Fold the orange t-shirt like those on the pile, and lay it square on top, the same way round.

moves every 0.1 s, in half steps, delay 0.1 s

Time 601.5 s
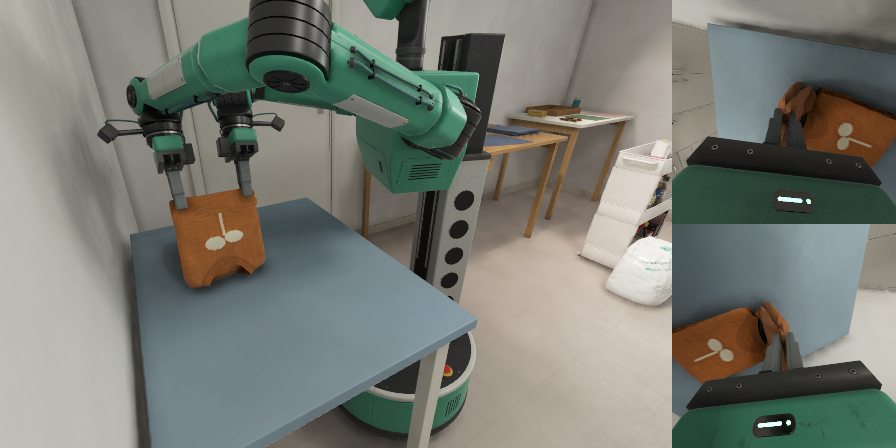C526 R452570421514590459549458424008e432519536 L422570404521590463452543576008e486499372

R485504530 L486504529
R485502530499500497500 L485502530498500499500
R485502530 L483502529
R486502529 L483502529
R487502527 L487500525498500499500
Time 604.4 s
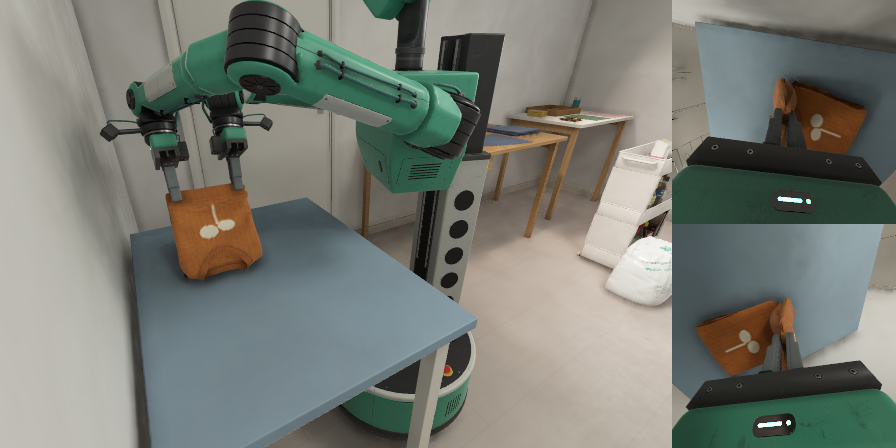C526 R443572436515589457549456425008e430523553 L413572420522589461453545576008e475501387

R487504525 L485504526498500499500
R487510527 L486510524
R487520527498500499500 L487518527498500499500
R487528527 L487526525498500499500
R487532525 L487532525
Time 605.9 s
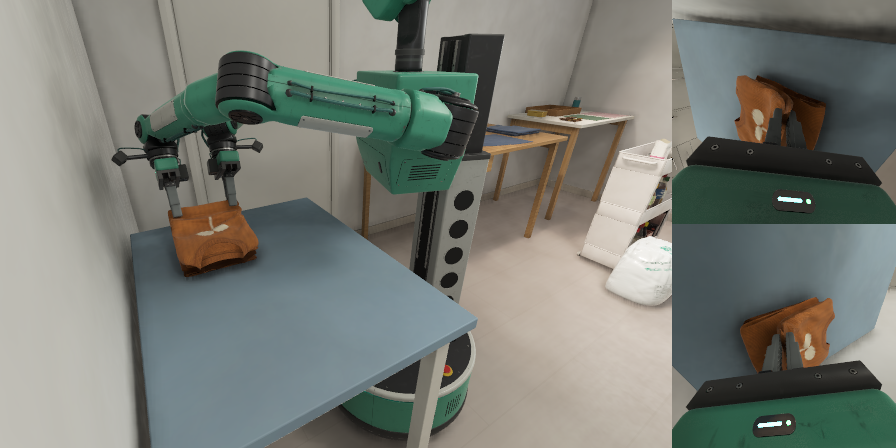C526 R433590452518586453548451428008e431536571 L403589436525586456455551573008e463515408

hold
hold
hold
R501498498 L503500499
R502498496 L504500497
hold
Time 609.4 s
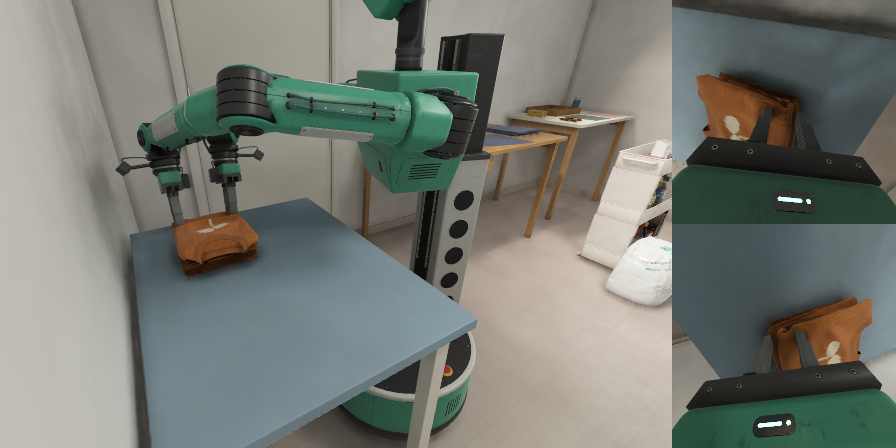C526 R429598461508595469551470420042e430533570 L399598444515595473450531581041e462520405

R498492508515502510500 L498494508515500510500
R500496504 L498494504509500504500
R501498503503500504500
hold
hold
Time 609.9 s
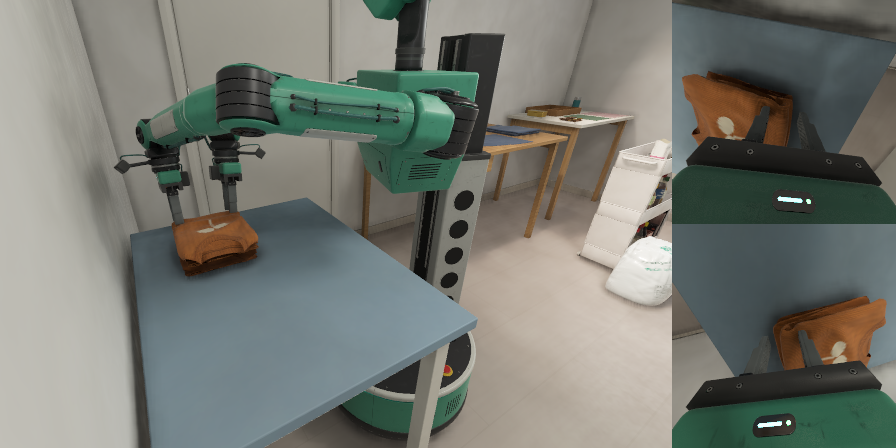C526 R428597462502597478552480417042e430529567 L398597445510598482449521583042e464519399

hold
R503486499502500501506 L504488500501500503506
R502474501504500502512 L504476500503500504512
R504464502505500503500 L505466498504500504500
R505462503505500503506e502472492 L504464500507500504506
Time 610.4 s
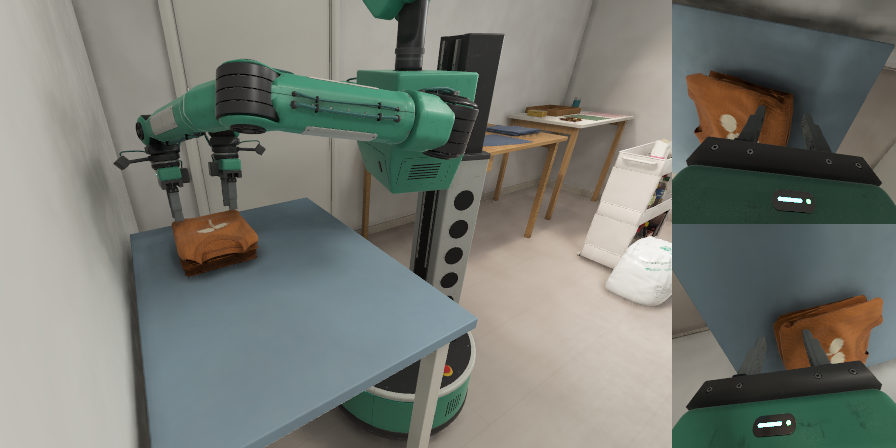C526 R428594462501598479552482417054e430527566 L398594445508598483448519583054e465518398

R504462504505500503500e503468495 L504464500507500504500
R504462504504500504506e503474495 L508464497506500505506
R506466505504500504500 L514466494504500504500
R509470509504500502506 L520470488505500503506e518480473
R512470513504500502500 L528470476508500502500
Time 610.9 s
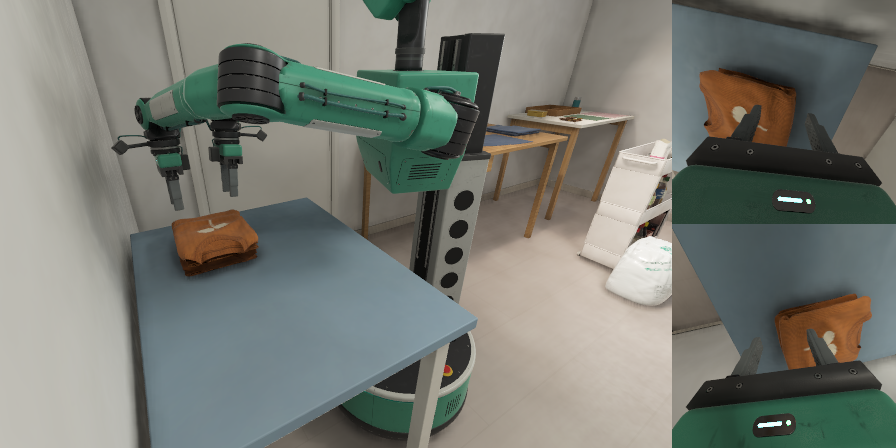C526 R429585463498599483553487416072e431519565 L400585444505599488448512584072e468513392

R512470515505500503506 L537470467507500504506
R517472515505500503500 L545470460507500504500
R520474519504500502506 L552472455508500502506
R519476521504500502500 L555474449508500502500
R518478522504500502506 L557478448508500502506
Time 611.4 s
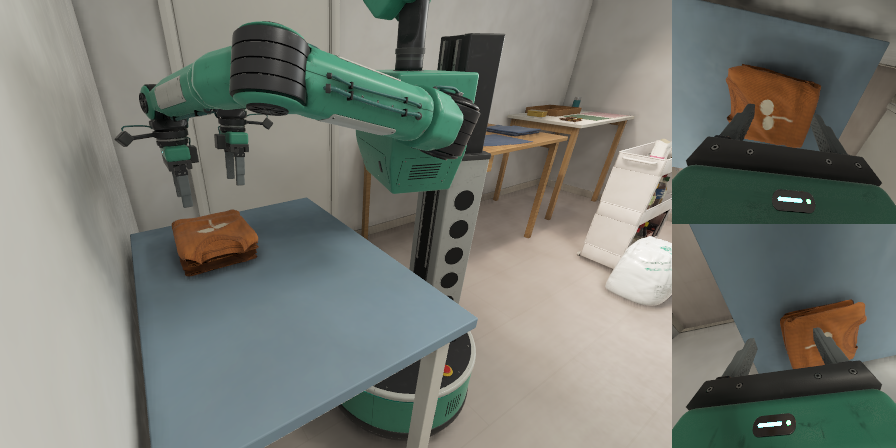C526 R433578468496599487553491416084e432514568 L411577434502600495448505585084e478507377

R518480522 L556482450505500503500
R516482522502500501503 L556486452505500503503
R513486522 L556488452505500503500
R511488523500500500504 L556492450505500503504
R510488525 L561492450505500503500
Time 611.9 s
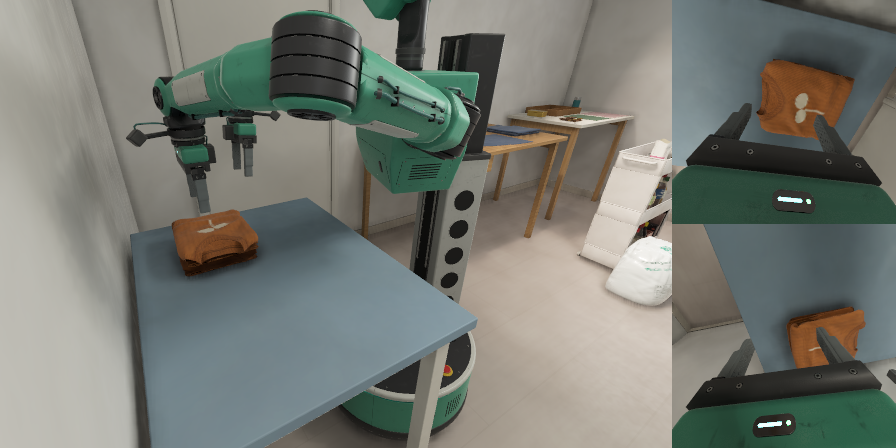C526 R436573474495599489553493415097e434511572 L426574420498600501448498585097e494506359

R512488526500500500503e508492524 L565494447507500504503e574506446
R509488527e508492524 L567494447507500504500
R508490529500500500503e508496524 L570494446505500503503
R505492530 L567494447505500503500
R505492530500500500504 L564494449505500503504
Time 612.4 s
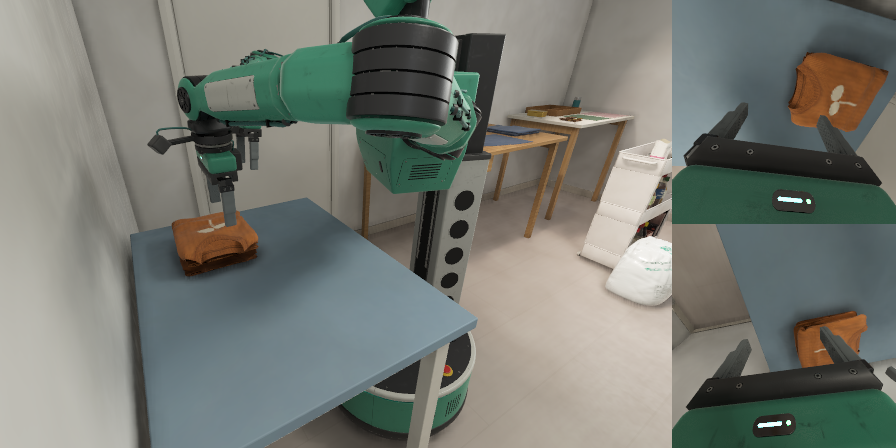C526 R438571481495599489553493415103e436509579 L443572405495600507448491585103e516509344

R506492528 L562496453505500503500
R505492525500500500503 L557496457504500502503
R504492522 L548496462504500502500
R504494518 L539496471
R504496511 L524498483
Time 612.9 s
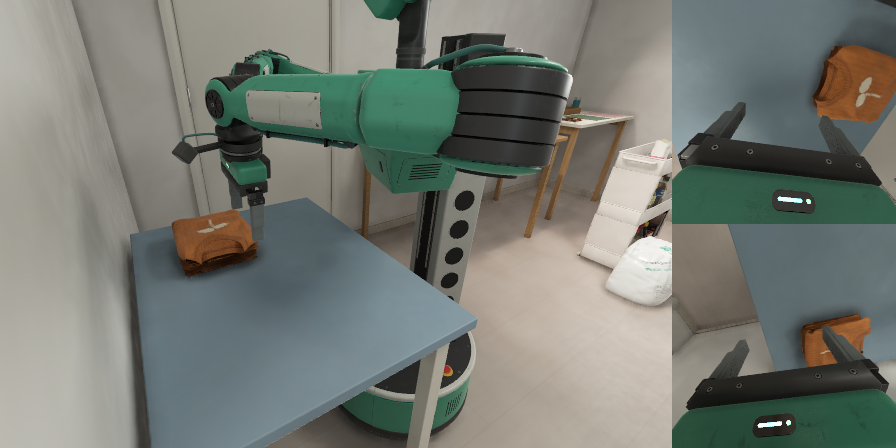C526 R439569487495599488553493415110e438509586 L458572393492599511448486584110e538516335

R502498505
L501498503501500498500
R501500503
hold
hold
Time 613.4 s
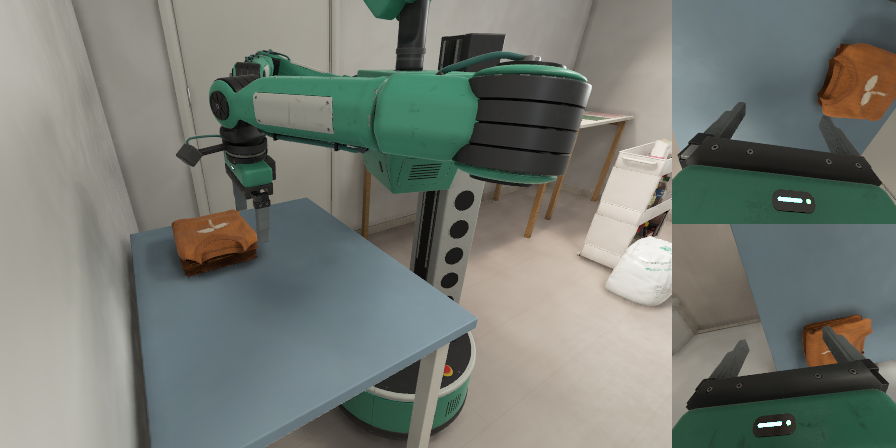C526 R439569488495599489553493415110e438509587 L460572392493599512448486584110e542518334

hold
hold
R503498504 L501498503
hold
R501498503
R501500503
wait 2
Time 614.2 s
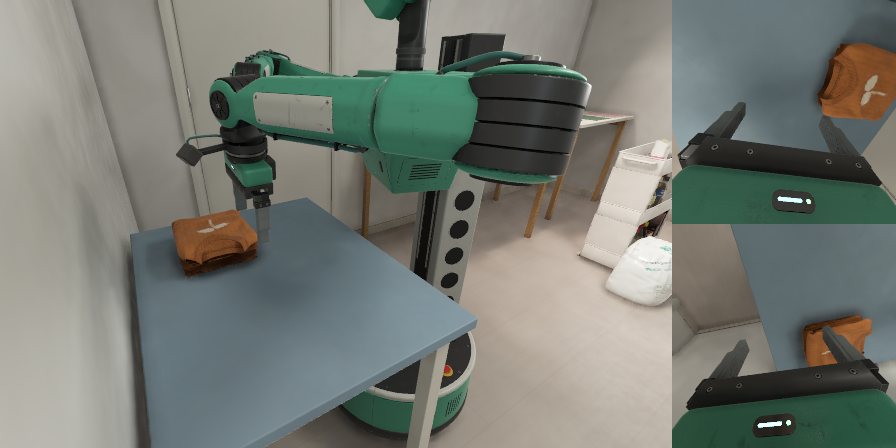C526 R439569488495599489553493415110e439509588 L460572392493599512448486584110e542517334

hold
hold
hold
hold
hold
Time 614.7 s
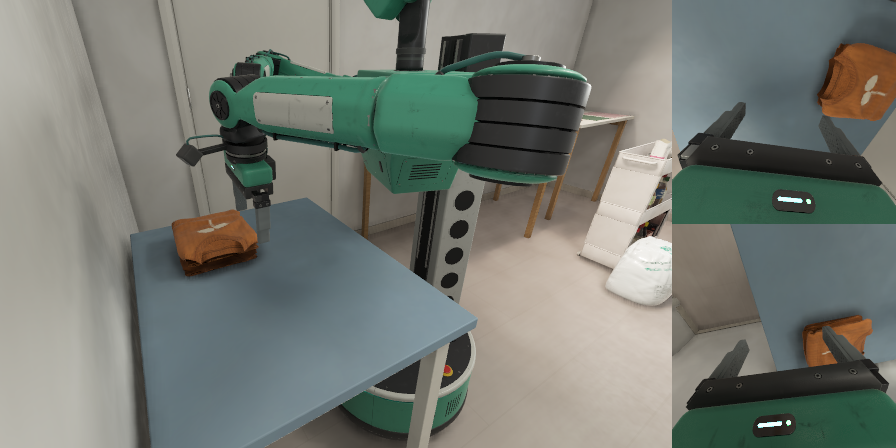C526 R439569488495599489553493415110e439509588 L460572392493599512448486584110e542517334

hold
hold
hold
hold
hold
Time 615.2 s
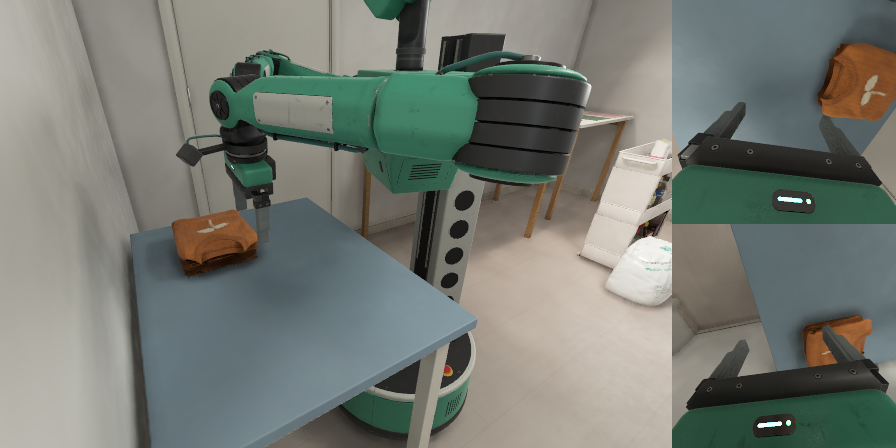C526 R439569488495599489553493415110e439509588 L460572392493599512448486584110e542517334

done
